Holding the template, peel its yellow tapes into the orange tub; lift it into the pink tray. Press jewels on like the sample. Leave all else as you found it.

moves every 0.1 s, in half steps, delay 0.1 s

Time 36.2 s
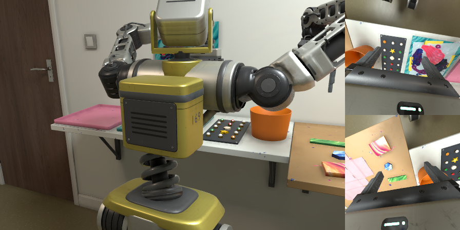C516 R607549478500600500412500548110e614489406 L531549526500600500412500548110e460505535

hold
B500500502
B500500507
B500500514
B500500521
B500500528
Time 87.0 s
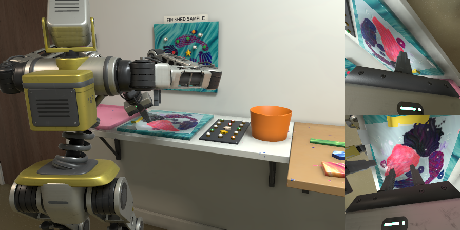C516 R479582576499600502517498599040e534544531 L474594552535582546408539500000e399515557

R398538511497516499500 L484504529
R411534510498514501500 L470502547
R429528506500510500500 L475502539
R460524504 L485508521
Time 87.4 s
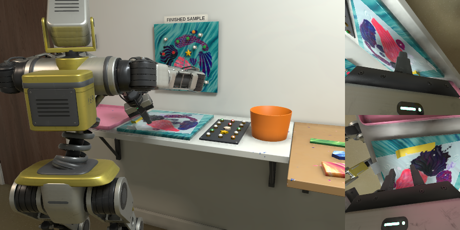C516 R458589578500600500527500596040e520549543 L473595555535582546408539500000e395522561

R486520502500502500500 L495514509
R501514502 L500516500
R500510500 L500510500
L500506500
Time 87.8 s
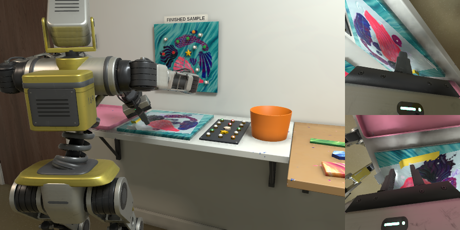C516 R453594579500600500530500595040e515551546 L471597557535582546408539500000e393523562

L500502500
hold
hold
hold
R501520502 L500512500
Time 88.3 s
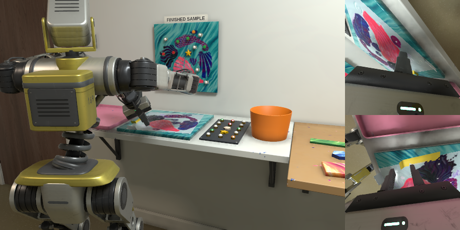C516 R453594579500600500530500596040e515551545 L471598557535582546408539500000e393523562

R499538503 L500524500
R499542503 L500526500
R500528500 L500520500
R499516498 L500512500
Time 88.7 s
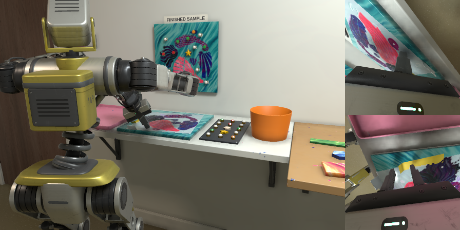C516 R453600579500600500530500596040e515554545 L471602558535582546408539500000e394525562

R500506500
hold
hold
R501500502500500500460
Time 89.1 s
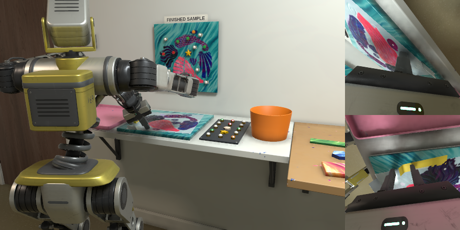C516 R452602579500600500530500596040e515555544 L471602558535581546408540500000e394526562

hold
hold
hold
R501496502
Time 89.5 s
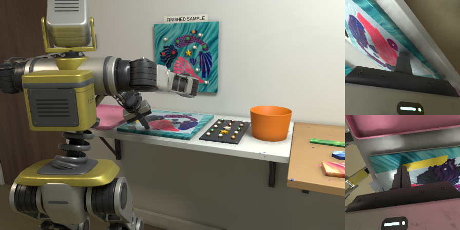C516 R452602579500600500529500596001e515555544 L471602558535581546408540500000e394526562

R504480509
R504462516
R507450521
R507448521
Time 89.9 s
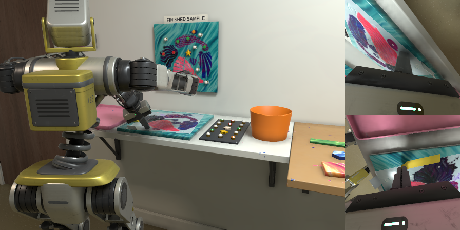C516 R453597581500600500530500595001e515553545 L471602558535581546408540500000e394526562

R507448521
R507448521e499458509
R507444521e501448508
R508440518e502442506
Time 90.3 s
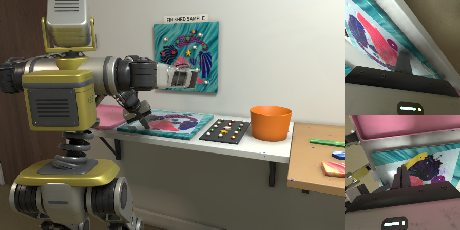C516 R455586586500600500529500596001e514546547 L471602558535581546408540500000e394526562

R517432508e507436501
R532424499498498501500e522430486 L501506497498500501500
R561436491496498502500e538446473 L499490498495492498500
R590454488494496501500e557454454 L499472498493484494500
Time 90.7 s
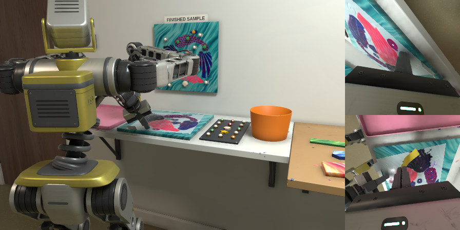C516 R460571587500600500529500596001e516533547 L471602558535581546408540499000e394526562

R606468483494496501500e563470445 L495460498492474491500
R608474482494496501500e557484445 L490460496491470489500
R610478482491494499500e552482443 L482470494491466489500
R610480482491494499500e546484444 L477482492491466489500
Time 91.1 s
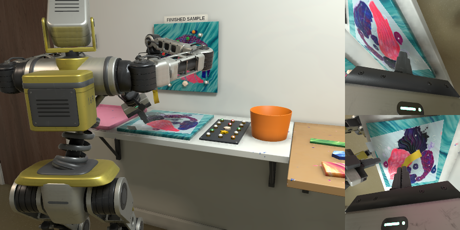C516 R482564584499600495526505597001e529526536 L470594557532582547413545479000e393524562

R611482479494496501500e543492443 L475492487493466488500
R609484475494496501500e538490442 L475494487493466488500
R609484471494496501500e533488445 L475494487492468486500
R609484469493494499500 L473496488492468486500
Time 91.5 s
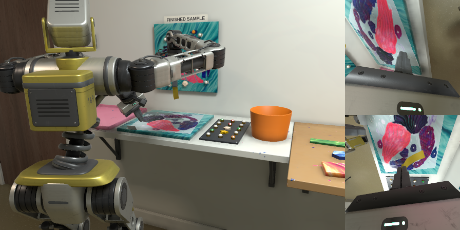C516 R505560579499600490522510597001e538523524 L464592554527582550426551456000e391524563

R608486467491494499500 L471496488495466487500
R607490465492496501500 L473494488495466487500
R605492462494496501500e520504455 L473494488495466487500
R605492460494494501500e515486454 L473496488495466487500
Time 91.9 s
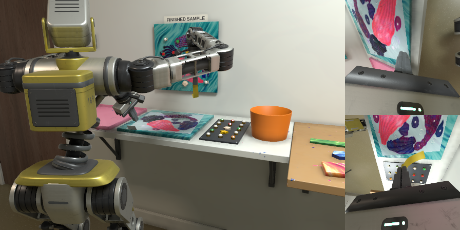C516 R528558572498599485519515597001e543524514 L458591552523582552444555438000e389527564

R606492457493494499500e511476454 L474498489494466485500
R604494454494496501500e509478459 L475500493496468484500
R603498452492496501500e506482467 L480508498497472488500
R603498450492494501500e503484472 L486514504498476490500
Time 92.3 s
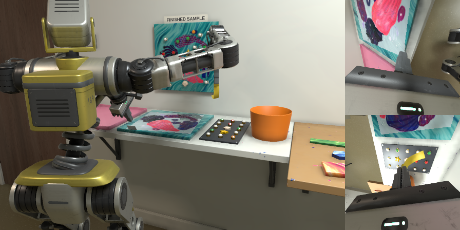C516 R553556561498598480515520597001e546520503 L453591550518582554469557424000e388530564

R599500447494494501500e503484477 L494518507
R598502445493494499500e502488484 L499518509
R599502442493494499500e502498490 L501512508500500500500
R598502443492494501500e498496501 L502508506
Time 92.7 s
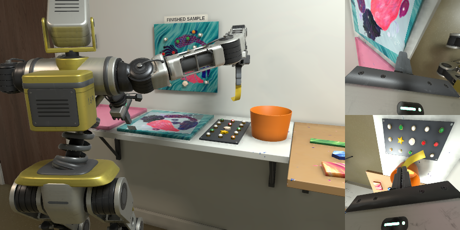C516 R571556551498597475511525596001e547518499 L452594551517582555475557422000e387532565

R598502443492494501500e497496512 L502504504
R597502446493494499500e496500526
R584502451493496499500e492500538
R567504463494496501500e484504550
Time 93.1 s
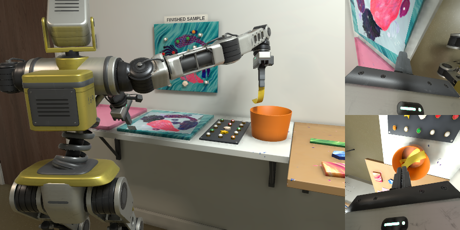C516 R592557539497596471508529595001e546517501 L452595552517582555475557422000e387532565

R538506482e490506537
R514510496e497508514
hold
hold
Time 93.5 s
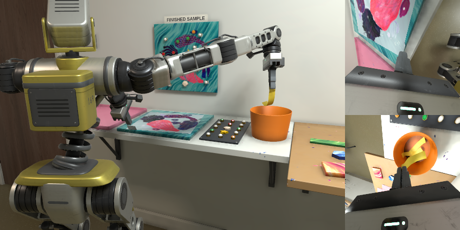C516 R599558535497595469506531595001e545518508 L452595552517582555475557422000e387533565

R499502503
hold
hold
hold
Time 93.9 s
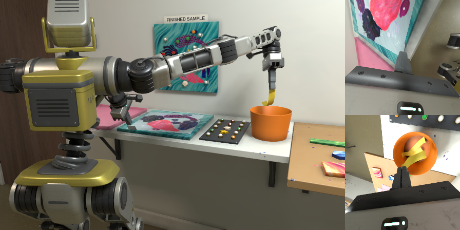C516 R599558535498595469506532595001e545519508 L452595552517582555475557422000e387533565

hold
R499524503
R498550505
R497578508
